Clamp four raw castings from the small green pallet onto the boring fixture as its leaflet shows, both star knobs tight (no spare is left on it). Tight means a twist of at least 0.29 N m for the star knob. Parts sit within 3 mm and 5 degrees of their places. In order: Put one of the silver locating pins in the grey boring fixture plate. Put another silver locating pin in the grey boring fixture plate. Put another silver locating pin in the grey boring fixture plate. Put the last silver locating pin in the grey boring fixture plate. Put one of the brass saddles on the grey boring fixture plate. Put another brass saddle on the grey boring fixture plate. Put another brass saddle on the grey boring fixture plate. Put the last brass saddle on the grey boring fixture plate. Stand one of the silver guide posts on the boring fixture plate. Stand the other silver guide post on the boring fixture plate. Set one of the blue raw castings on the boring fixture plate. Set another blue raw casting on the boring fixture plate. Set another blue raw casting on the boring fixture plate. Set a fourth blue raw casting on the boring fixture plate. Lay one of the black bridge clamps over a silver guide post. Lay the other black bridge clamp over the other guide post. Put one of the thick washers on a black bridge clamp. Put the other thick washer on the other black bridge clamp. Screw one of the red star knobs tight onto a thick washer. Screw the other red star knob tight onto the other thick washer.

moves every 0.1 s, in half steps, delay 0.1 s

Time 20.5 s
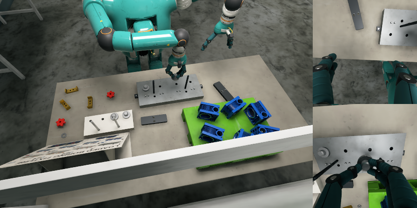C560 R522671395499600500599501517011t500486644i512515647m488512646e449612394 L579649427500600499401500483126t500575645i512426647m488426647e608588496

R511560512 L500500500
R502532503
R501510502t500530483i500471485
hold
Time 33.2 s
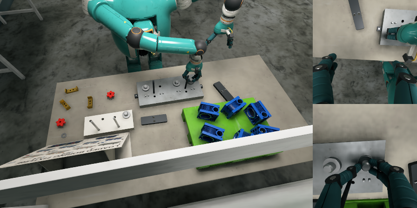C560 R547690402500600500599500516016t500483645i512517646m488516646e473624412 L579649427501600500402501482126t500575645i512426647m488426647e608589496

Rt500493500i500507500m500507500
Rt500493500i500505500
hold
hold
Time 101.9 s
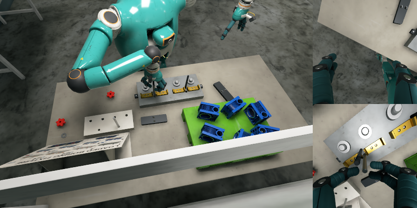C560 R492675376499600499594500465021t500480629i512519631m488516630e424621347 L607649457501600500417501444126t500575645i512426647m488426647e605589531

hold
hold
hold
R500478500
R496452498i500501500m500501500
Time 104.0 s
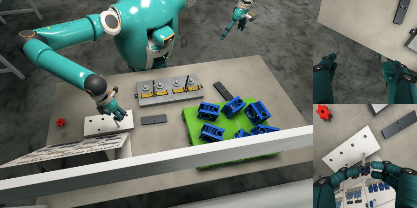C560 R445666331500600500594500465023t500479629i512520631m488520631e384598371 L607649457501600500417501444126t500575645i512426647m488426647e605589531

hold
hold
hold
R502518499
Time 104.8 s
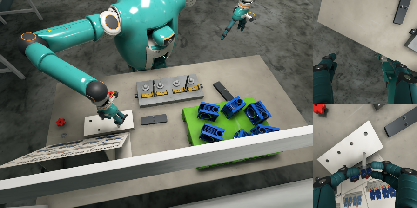C560 R445673330500600500594500465023t500479629i512520631m488520631e384600370 L607649457501600500417501444126t500575645i512426647m488426647e605589531

hold
hold
Rt500504501i500496500m500496500
Rt500505501i500495500m500495500
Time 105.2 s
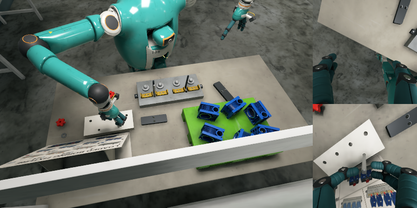C560 R445676330500600500594500465023t500479629i512520631m488520631e384601369 L607649457501600500417501444126t500575645i512426647m488426647e605589531

Ri500495500m500495500
Rt500503500i500495500m500495500
Rt500503500i500495500m500495500
Rt500503500i500495500m500495500
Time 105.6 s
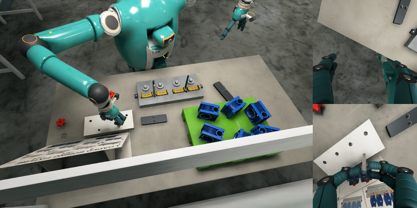C560 R445676330500600500594500465012t500484630i512514631m488514631e384601369 L607649457501600500417501444126t500575645i512426647m488426647e605589531

Rt500504500i500495500m500495500
Rt500504500i500495500m500495500
Rt500504500i500495500m500495500
Rt500501498i500499499m500499499
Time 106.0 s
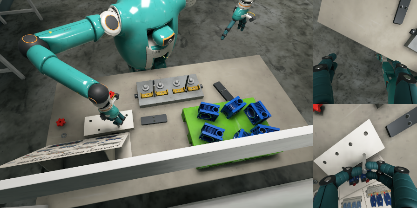C560 R445675330500600500594500465003t500488630i512509631m488508631e384601369 L607649457501600500417501444126t500575645i512426647m488426647e605589531

Rt500503497i500496497m500498498
Rt500506495i500494495m500497497
Rt500507495m500496497
Rt500507496i500492496m500496498
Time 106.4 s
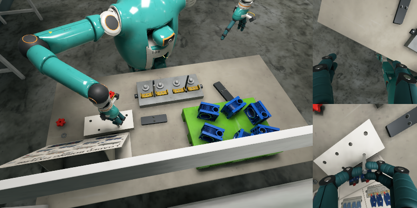C560 R445676330500600500594500465001t500489629i512510631m488505629e384601369 L607649457501600500417501444126t500575645i512426647m488426647e605589531

hold
Rt500504498i500493497m500500501
Rt500502499i500494498m500503502
hold
R498500501
R497496502t500503498i500495497
R497480502
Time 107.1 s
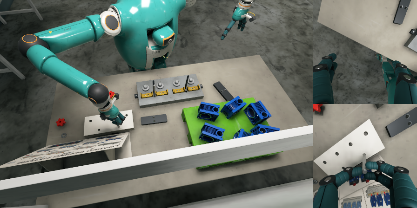C560 R445675330500600500594500465001t500489630i512509631m488505629e384601370 L607649457501600500417501444126t500575645i512426647m488426647e605589531

R498460501
R500448500
R504442502i500494497m500499500
R522434512t500504497i500494496
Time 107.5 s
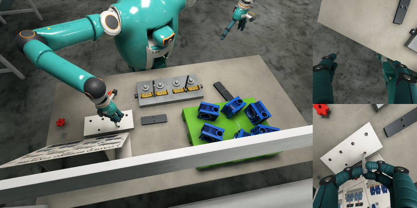C560 R444667330500600500594500465001t500489630i512509631m488505629e384598371 L607649457501600500417501444126t500575645i512426647m488426647e605589531

R543430521t500505497i500493496m500498499e516498484
R570442535t500506497e533508466
R588462544t500506496i500492495m500498499e542526452
R597480551t500507496i500491495m500498499e557536442
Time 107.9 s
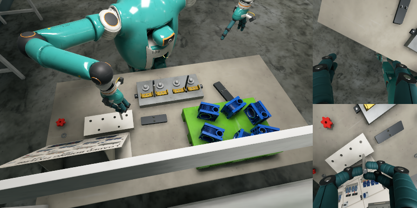C560 R456654336500600500594500465000t500489630i512510631m488503628e387597368 L607649457501600500417501444126t500575645i512426647m488426647e605589531

R598494552i500490495m500498499e572538439
R600498551t500508496e582532442
R600506551
R598510552
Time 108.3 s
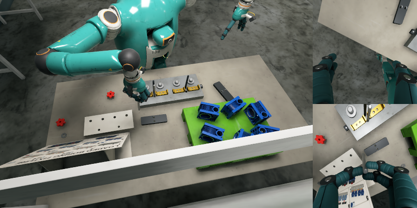C560 R477652348499600499594500465000t500490630i512510632m488502628e402605356 L607649457501600500417501444126t500575645i512426647m488426647e605589531

R598510552
R600514551i500489494m500499500
R600516551
R597516551
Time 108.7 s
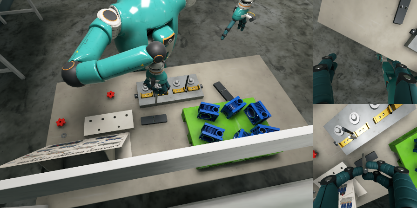C560 R498655359499600499594501465000t500490630i512510632m488501628e424611347 L607649457501600500417501444126t500575645i512426647m488426647e605589531

R597516551
R597518551
R597520551
R597522551
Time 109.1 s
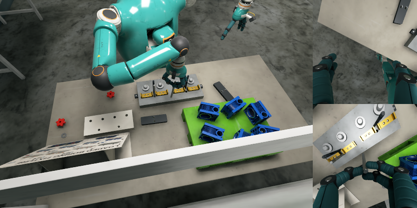C560 R519659370499600499594501465000t500490630i512510632m488501628e449615345 L607649457501600500417501444126t500575645i512426647m488426647e605589531

R592524547
R573528537t500507496i500488493
R550528527
R524516515
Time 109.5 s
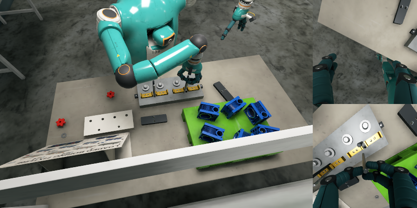C560 R537665379499600499594501465000t500490630i512510632m488501628e469619350 L607649457501600500417501444126t500575645i512426647m488426647e605589531

R508506504
hold
hold
R502502513e506494501
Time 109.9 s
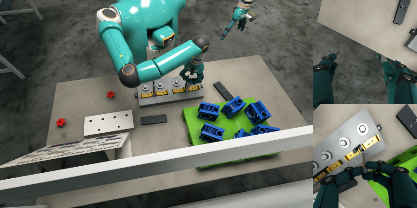C560 R539666380500600499594500465000t500490630i512510632m488501628e472620352 L607649457501600500417501444126t500575645i512426647m488426647e605589531

R505506525
R505508521
R502508511
R501508502
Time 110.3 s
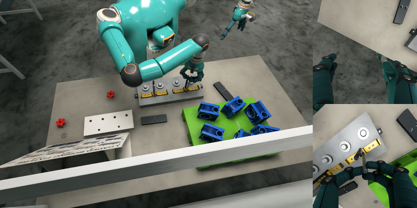C560 R540668384500600499593500465000t500490630i512510632m488501628e474620352 L607649457501600500417501444126t500575645i512426647m488426647e605589531

R500508500
R497514499
R493522500
R492528498
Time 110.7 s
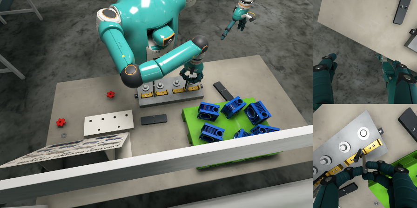C560 R540671384500600499594500465000t500490630i512510632m488501628e474621352 L607649457501600500417501444126t500575645i512426647m488426647e605589531

R492526498
R494518499
R497506499
hold
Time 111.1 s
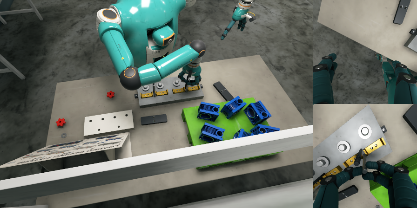C560 R539675384500600499593500465000t500490630i512510632m488501628e472624352 L607649457501600500417501444126t500575645i512426647m488426647e605589531

hold
Rt500505497i500491495
Rt500502499i500497498
Rt500499500i500501500m500501500
Rt500498500i500502500m500502500
Rt500496500i500503500m500504500
Rt500495500i500504500m500505500
Rt500491500i500509500m500514502
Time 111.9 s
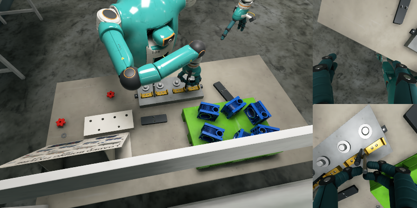C560 R538675384500600499594500465004t500487630i512512632m488503628e472624352 L607649457501600500417501444126t500575645i512426647m488426647e605589531

Rt500494499i500507499m500514502
Ri500504499m500511502
hold
hold
